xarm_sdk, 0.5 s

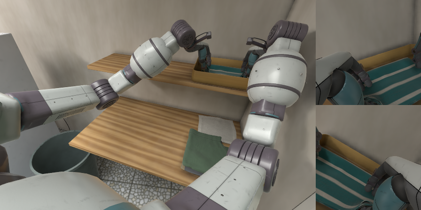R 953 -253 1225, 15 12 -98, 96 24 17, 37, tips 21 30 153, 30 87 154, 6 87 155. L 913 -65 1228, 23 -36 -90, -97 -13 -20, 37, tips 21 -29 153, 30 -87 155, 6 -87 155. Base. Camera 121 -249 1504, 70 43 -57, 53 -85 2
right.set_servo_cartesian([953.2, -252.5, 1225.3, 170.1, -4.4, 104.8])
right.set_gripper_position(263)
right.move_thumb(21.0, 29.6, 152.9)
right.move_index(29.7, 87.0, 154.4)
right.move_middle(5.9, 86.6, 154.6)
left.set_servo_cartesian([912.8, -65.0, 1228.4, -167.6, -22.3, -86.9])
left.set_gripper_position(265)
left.move_thumb(20.9, -29.2, 153.4)
left.move_index(29.7, -86.9, 154.8)
left.move_middle(5.8, -86.6, 154.7)
base.move(0.0, 0.0, 0.0)

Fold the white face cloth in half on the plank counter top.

right.set_servo_cartesian([943.3, -254.3, 1232.2, 175.3, -4.7, 104.4])
right.move_thumb(21.2, 29.3, 152.9)
right.move_index(29.7, 87.1, 154.3)
right.move_middle(6.0, 86.7, 154.5)
left.set_servo_cartesian([902.3, -67.5, 1234.7, -173.1, -22.9, -84.8])
left.set_gripper_position(268)
left.move_thumb(21.1, -28.8, 153.5)
left.move_index(29.7, -87.1, 154.7)
left.move_middle(5.9, -86.3, 154.7)
